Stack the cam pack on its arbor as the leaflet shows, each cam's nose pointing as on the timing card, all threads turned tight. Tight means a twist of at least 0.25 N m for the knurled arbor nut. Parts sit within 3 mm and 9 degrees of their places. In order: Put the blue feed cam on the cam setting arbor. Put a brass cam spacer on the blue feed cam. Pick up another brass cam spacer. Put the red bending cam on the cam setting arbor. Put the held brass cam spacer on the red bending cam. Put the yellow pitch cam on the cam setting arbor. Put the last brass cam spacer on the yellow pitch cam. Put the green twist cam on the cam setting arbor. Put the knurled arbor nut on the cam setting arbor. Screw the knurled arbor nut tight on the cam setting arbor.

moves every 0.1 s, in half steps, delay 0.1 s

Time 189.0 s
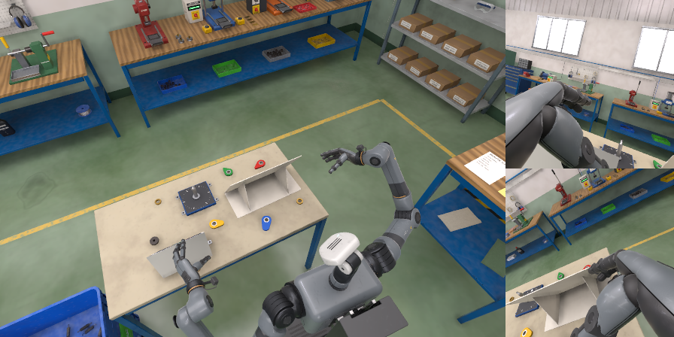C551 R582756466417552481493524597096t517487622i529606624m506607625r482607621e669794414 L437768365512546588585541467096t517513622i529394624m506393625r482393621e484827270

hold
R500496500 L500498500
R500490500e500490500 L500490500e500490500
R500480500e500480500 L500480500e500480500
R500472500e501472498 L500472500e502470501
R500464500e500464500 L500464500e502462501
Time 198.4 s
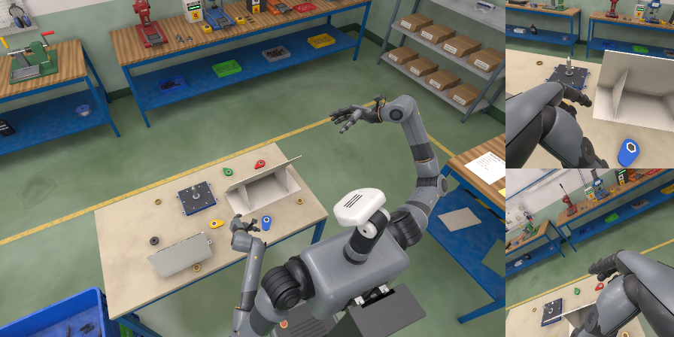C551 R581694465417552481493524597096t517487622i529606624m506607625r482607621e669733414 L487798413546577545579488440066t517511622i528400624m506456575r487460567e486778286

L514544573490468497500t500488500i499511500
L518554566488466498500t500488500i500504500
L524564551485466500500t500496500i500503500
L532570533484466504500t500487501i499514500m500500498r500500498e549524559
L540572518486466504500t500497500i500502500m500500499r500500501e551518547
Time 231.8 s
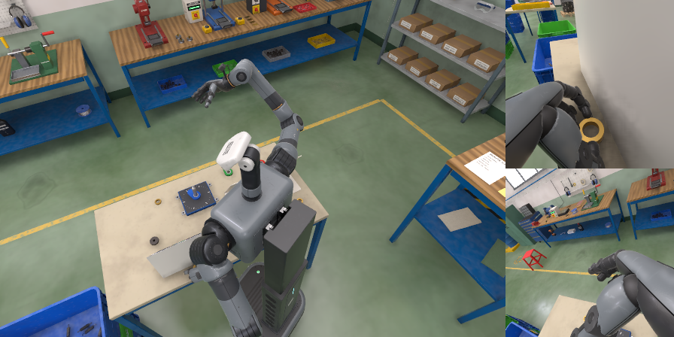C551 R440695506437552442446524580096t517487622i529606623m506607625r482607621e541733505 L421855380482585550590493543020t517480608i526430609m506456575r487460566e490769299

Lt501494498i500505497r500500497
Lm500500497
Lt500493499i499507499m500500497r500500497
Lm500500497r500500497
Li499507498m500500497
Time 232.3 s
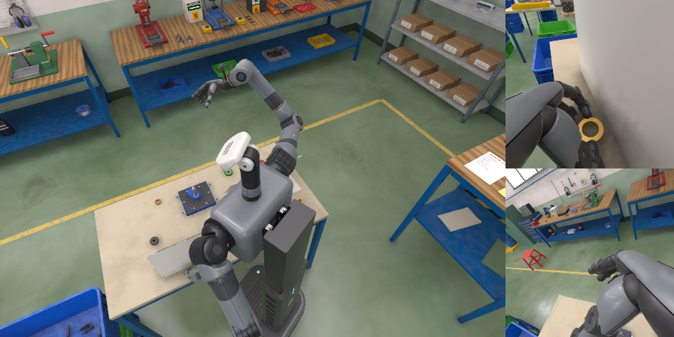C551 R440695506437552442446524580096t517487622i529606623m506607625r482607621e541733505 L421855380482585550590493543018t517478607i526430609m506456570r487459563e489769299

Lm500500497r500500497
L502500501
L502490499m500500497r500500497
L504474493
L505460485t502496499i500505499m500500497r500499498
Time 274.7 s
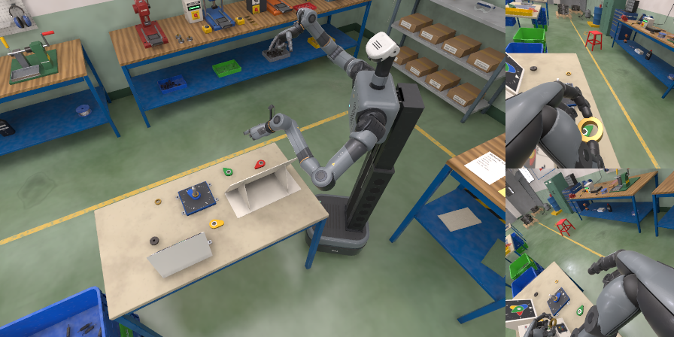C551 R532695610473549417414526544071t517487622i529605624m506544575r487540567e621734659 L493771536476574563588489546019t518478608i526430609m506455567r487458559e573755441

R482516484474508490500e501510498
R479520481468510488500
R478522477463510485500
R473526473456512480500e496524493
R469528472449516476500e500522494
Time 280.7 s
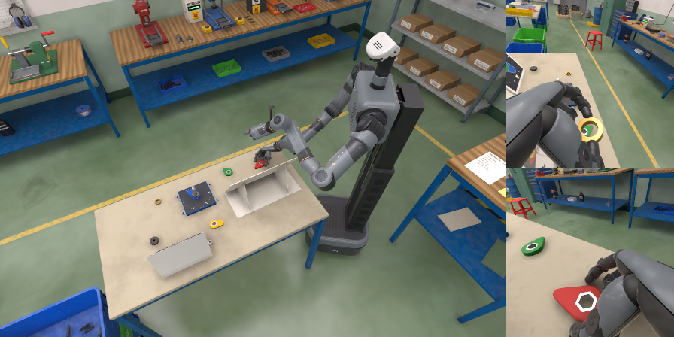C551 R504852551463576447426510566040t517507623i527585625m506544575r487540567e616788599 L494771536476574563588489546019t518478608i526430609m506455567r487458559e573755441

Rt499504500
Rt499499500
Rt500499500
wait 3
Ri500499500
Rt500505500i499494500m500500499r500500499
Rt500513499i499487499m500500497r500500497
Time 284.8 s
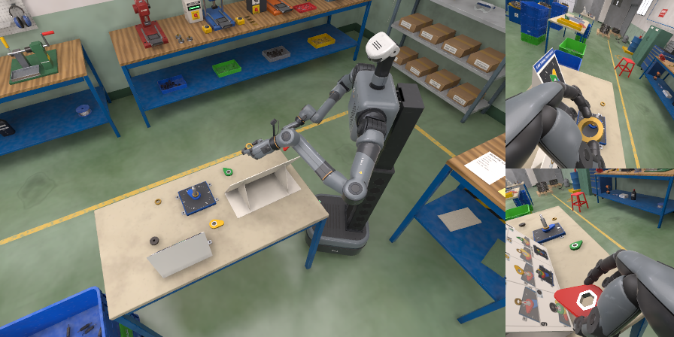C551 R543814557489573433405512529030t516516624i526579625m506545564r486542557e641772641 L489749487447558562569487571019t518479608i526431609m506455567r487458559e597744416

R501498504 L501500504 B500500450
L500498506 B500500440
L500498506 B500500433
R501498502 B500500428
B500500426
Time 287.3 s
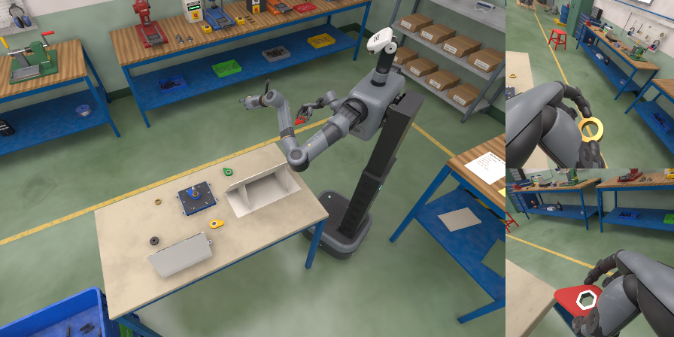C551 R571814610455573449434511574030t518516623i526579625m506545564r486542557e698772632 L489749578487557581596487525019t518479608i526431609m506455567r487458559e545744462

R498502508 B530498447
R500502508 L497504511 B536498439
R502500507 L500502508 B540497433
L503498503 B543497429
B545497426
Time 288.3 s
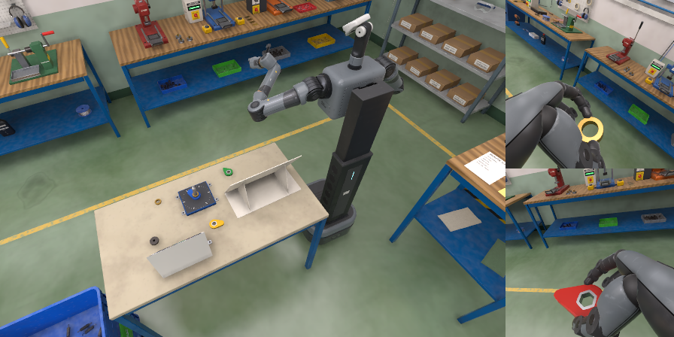C551 R592814671437573474475512596030t518516623i526579625m506545564r486542557e715772632 L504750681525558578597487478019t518479608i526431609m506455567r487458559e501744551

B521499468
R500496494 L498496491 B513499481
Rt503519497 B505500493
R498496493 L497496491
hold
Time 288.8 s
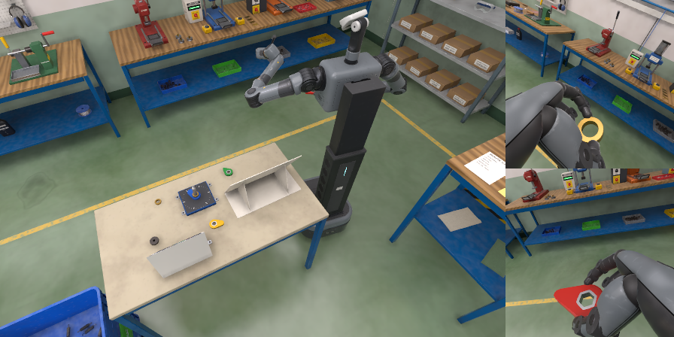C551 R601814684434573481485512598030t518516623i526579625m506545564r486542557e718772631 L514750703533558574594487468019t518479608i526431609m506455567r487458559e496744574

R501498498
hold
hold
hold
hold
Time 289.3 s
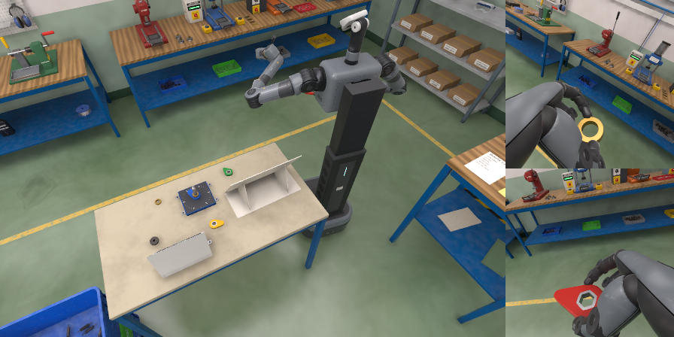C551 R600814683435573481485512598030t517515623i526579625m506545564r486542557e718772631 L514749702533558575594487468019t518479608i526431609m506455567r487458559e497744574

hold
hold
hold
Lt500498499i500504499 B504500504
B509500509
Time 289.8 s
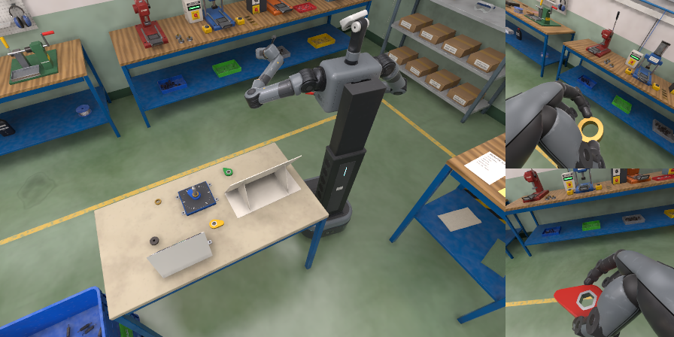C551 R601814683434573482485512598030t517515623i526579625m506545564r486542557e718772631 L514749702533558575594487468019t518479608i526431609m506455567r487458559e497744574

B515500516
B522500523
R497500503 L497502503 B528501530
B533501535
L496502501 B539502539
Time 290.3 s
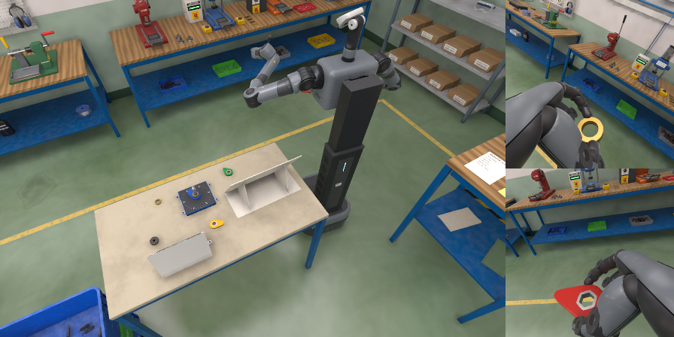C551 R591814690436573478479511597030t517515623i526579625m506545564r486542557e712772645 L504749703529557577596488474019t518479608i526430609m506455567r487458559e494744575

B544502543
B549502548
R498500501 B553503551
B557503556
B561504560
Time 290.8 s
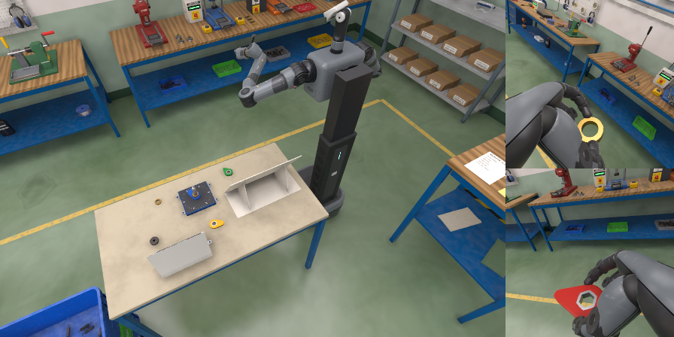C551 R563814706440573467463512592030t517515623i526579625m506545564r486542557e689772682 L475749704515558580599488490019t518479608i526430609m506455567r487458559e487744576

L497500497 B565504562
B567504565
B569505566
B571505569
R499498498 B573505569
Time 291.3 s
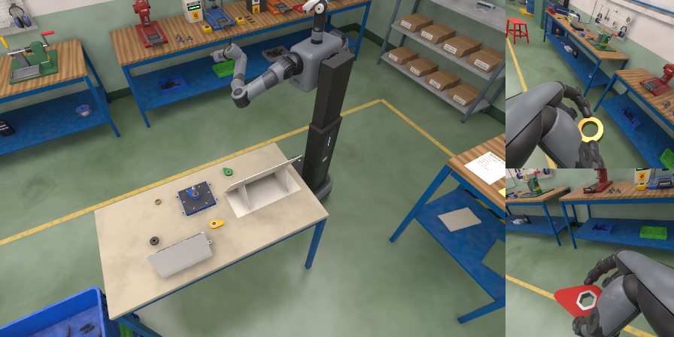C551 R514814721452573452440512579030t517515623i526579625m506545564r486542557e636772736 L429749695493558581598487517019t518479608i526430609m506455567r487458559e475744574

B573505568
B573505570
B573505570
B572505569
B571505568
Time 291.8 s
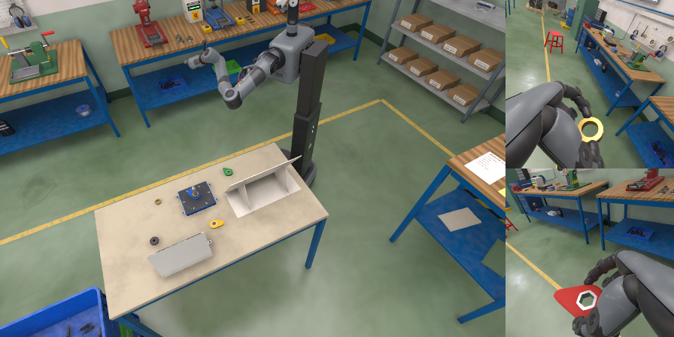C551 R467814723464573442423512562030t517515623i526579625m506545564r486542557e589772764 L391749678474558577591487540019t518479608i526430609m506455567r487458559e466744572

B569505566
B567505564
B564504561
B560504556
B556504553
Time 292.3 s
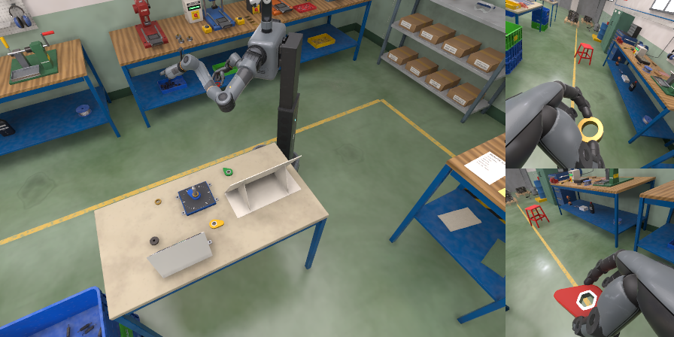C551 R420814713480573435409512540030t517515623i526579625m506545564r486542557e527772784 L358749650455558568578487562019t518479608i526430609m506455567r487458559e456744566

Rt502520497 B553503550
B548503544
B543503540
L504498501 B538502536
R504496501 B532502528
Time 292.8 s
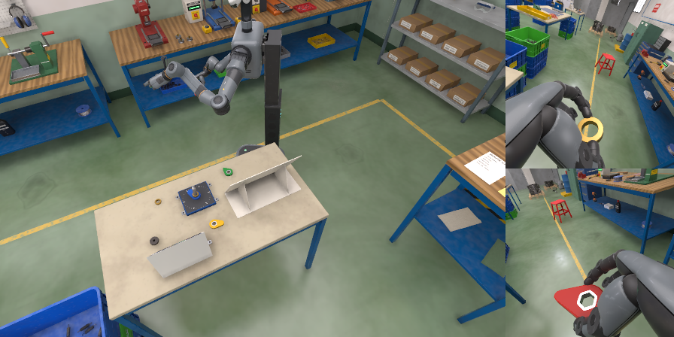C551 R384814696494573432403512521030t515516623i526579625m506545564r486542557e472772787 L336750621442558558563487576019t518479608i526430609m506455567r487458559e450744560

B526501522
B521501516
R505496504t505519497 L505496504 B515501510
Lt500498499 B509501506
R504498501
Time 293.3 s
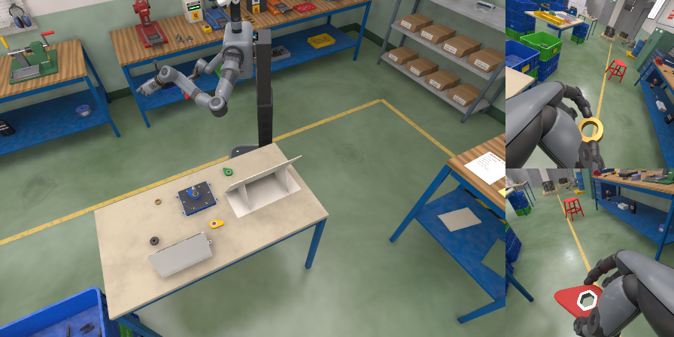C551 R371814688499573432402512514030t516516623i526579625m506545564r486542557e455772787 L329749610438558553558487581019t518479608i526430609m506455567r487458559e447744558

hold
hold
hold
hold
hold
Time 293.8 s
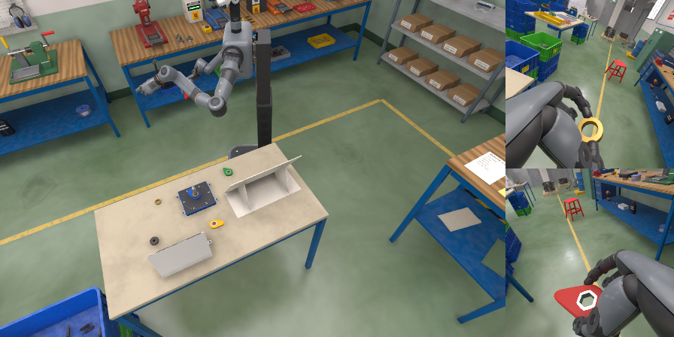C551 R372814689499573432402512514030t516515623i526579625m506545564r486542557e455772786 L329749611438557553558487581019t517479608i526430609m506455567r487458559e447744558

hold
hold
hold
hold
B501500501
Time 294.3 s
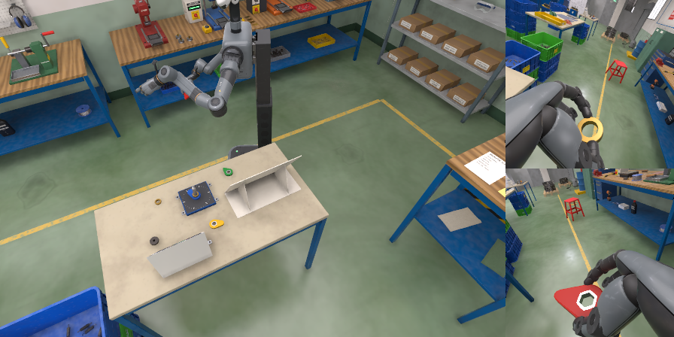C551 R371814688499573432402512514030t516515623i526579625m506545564r486542557e455772786 L329749610438558553557487581019t517479608i526430609m506455567r487458559e447744558

B504500503
B509500508
B516500514
B522500518
B528500521
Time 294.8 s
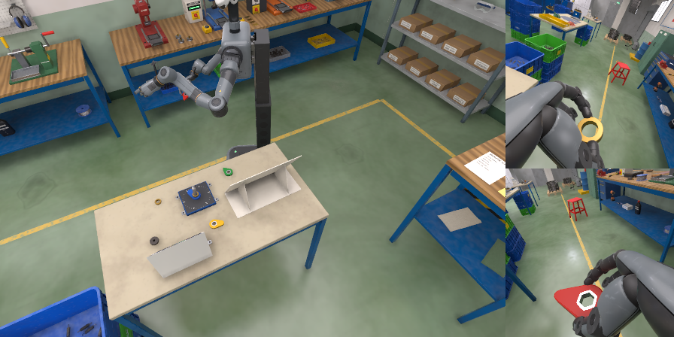C551 R367814683502573432401511509030t516515623i526579625m506545564r486542557e442772784 L328749604435557550554488583019t517479608i526430609m506455567r487458559e447744556

B534500525
R498500499 L498500499 B539501531
L499500498 B544501537
B549501543
B553501547
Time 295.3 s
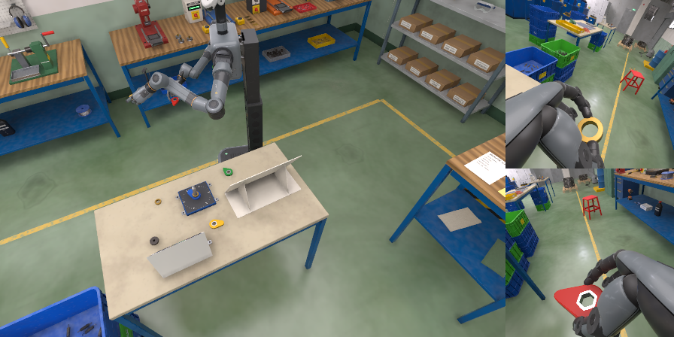C551 R349814669510573433401511498030t516515623i526579625m506545564r486542557e415772778 L320749585430558542544488589019t517479608i526430609m506455567r487458559e444744551

L499502498 B557502553
R499498498 B561502558
B564503562
B566503564
L501500496 B569504567
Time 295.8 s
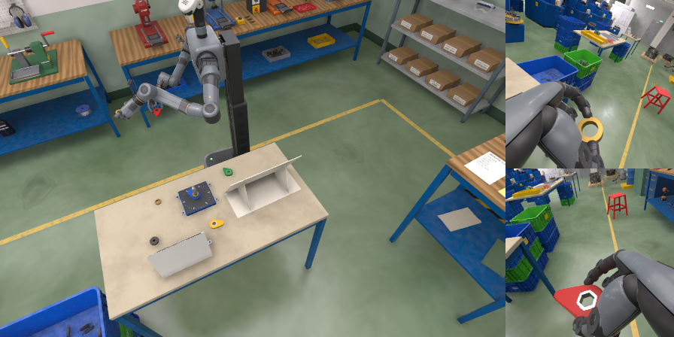C551 R322814638524573436403512477030t516515623i526579625m506545564r486542557e365772759 L311749550423558527525487596019t517479608i526430609m506455567r487458559e440744543

B571504568
B572504570
Rt505520497 B572505569
L502500499 B573505571
B573505569
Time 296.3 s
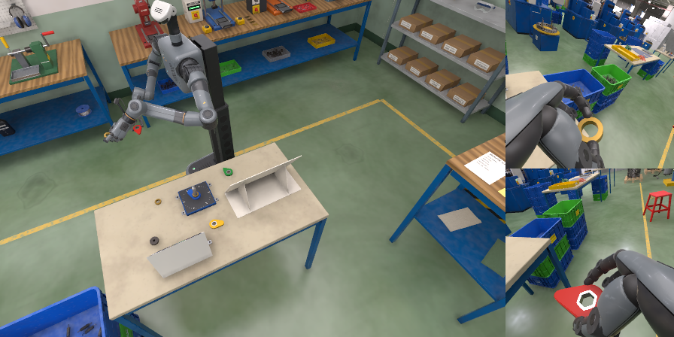C551 R299814593539573444412512453030t516515623i526579625m506545564r486542557e310772721 L311749505419558507499487599019t517479608i526430609m506455567r487458559e438744532

B572505567
B570505567
B569505565
R504498501 B567504562
B563504559
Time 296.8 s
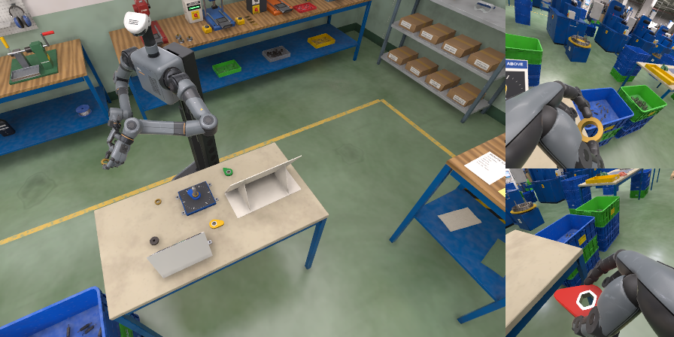C551 R289814538554573458429512430030t517515624i526579625m506545564r486542557e259772659 L326749458420558483471487595019t517479608i526430609m506455567r487458559e440744518

B560504556
B556503553
B552503547
B547503543
L501498504 B543502539
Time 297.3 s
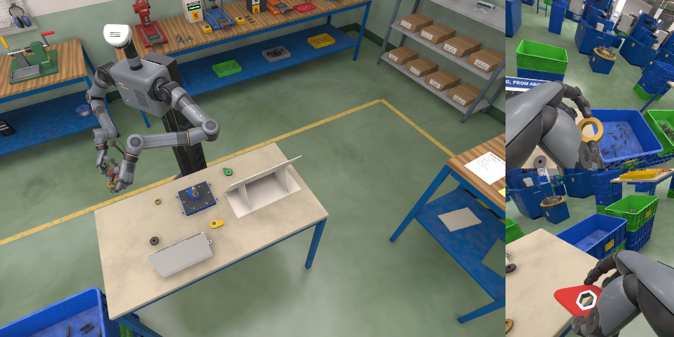C551 R292814501561573469444512418030t517515624i526579625m506545564r486542557e241772620 L342749429425558468453487588019t517479608i526430609m506455567r487458559e442744512

B538502532
R499496504 B532501527
B526501522
L501496504 B521501515
L498496506 B515501511
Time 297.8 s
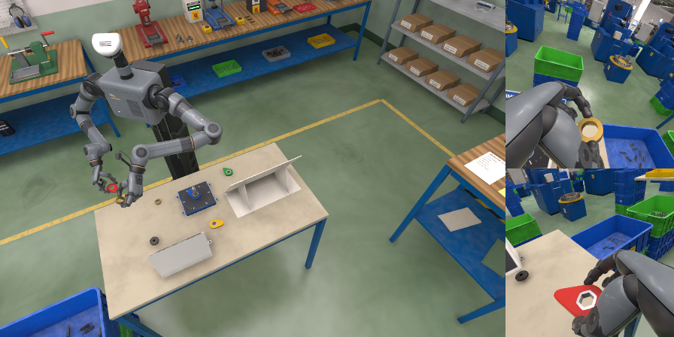C551 R297814476564573477455512411030t517515624i526579625m506545564r486542557e231772588 L357750411430558459442487581019t517479608i526430609m506455567r487458559e445744506

R499498504 B508500505
hold
hold
hold
Rt502520497
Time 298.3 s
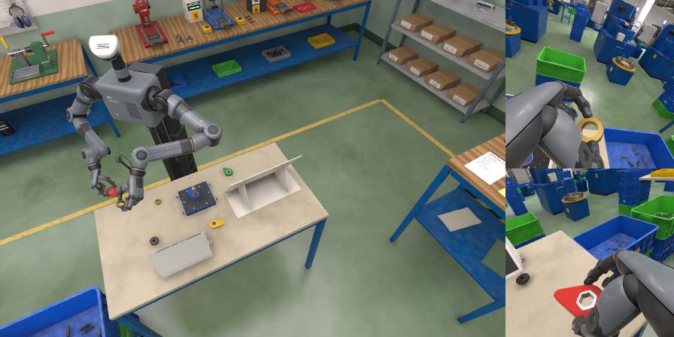C551 R297814472565573478457512411030t517515624i526579625m506545564r486542557e230772582 L358749408430558457441487580019t517479608i526430609m506455567r487458559e445744504

Lt502498499
hold
hold
hold
hold
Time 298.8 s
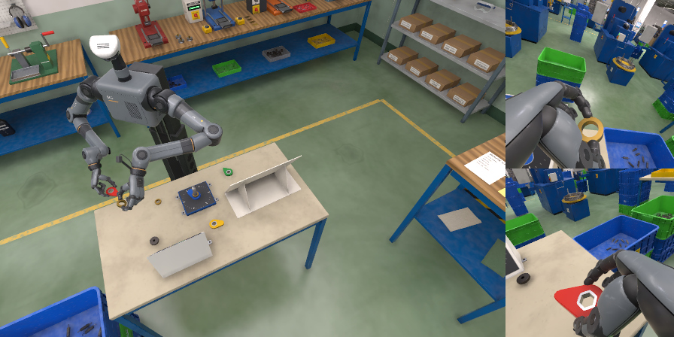C551 R298814472565573479457512410030t516516624i526579625m506545564r486542557e230772581 L359749408430558457440487579019t519479608i526430609m506455567r487458559e445744504

hold
Rt505520496 B500500501
B500500506
B500500516
B500500528
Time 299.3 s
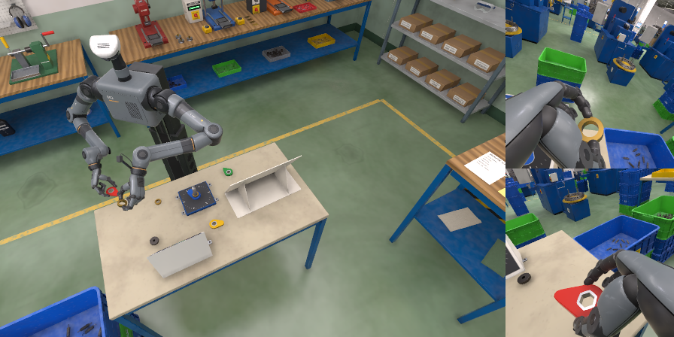C551 R299814471565573479458512410030t516516623i526579625m506545564r486542557e230772579 L361749409431558456440487579019t519479608i526430609m506455567r487458559e447744506

L504498501 B500500538
R504498501 L506500502 B500500546
B500500554
R502498501 B500500561
L501498502 B500500567
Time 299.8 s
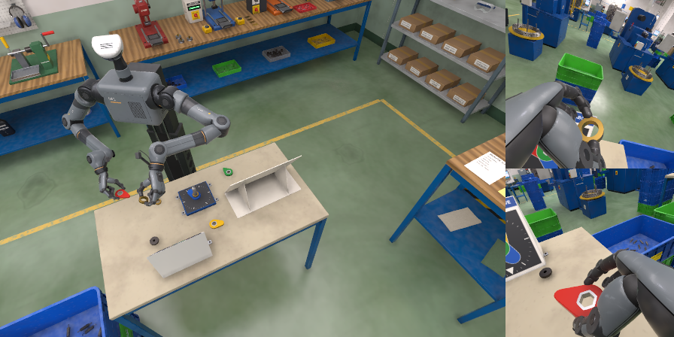C551 R317814466567573490474512404030t517516623i526579625m506545564r486542557e231772559 L388749414439558445427487568019t519479608i526430609m506455567r487458559e457744527

B500500572
R502498501 B499500577
L502498501 B499500580
B500500581
B500500581
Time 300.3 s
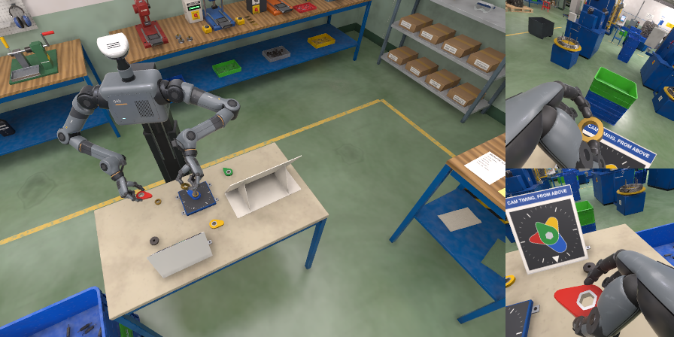C551 R345814464568573507498512401030t517516623i526579625m506545564r486542557e238772535 L427749432455558432413487548019t519479608i526430609m506455567r487458559e465744555

B499500580
Lt499498499 B499500577
B500500573
B500500568
B500500562
